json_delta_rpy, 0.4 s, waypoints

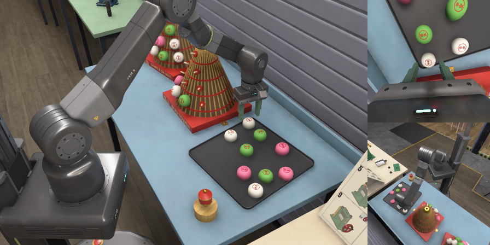R 566 377 57, 0 0 -100, -92 -40 0, 54. Base. Camera 434 -615 864, -8 76 -65, 100 6 -6

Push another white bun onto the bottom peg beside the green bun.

{"arm": {"position": {"x": -1.1, "y": 0.1, "z": -29.6}, "rotation": {"roll": 0.0, "pitch": 0.1, "yaw": 0.5}}}
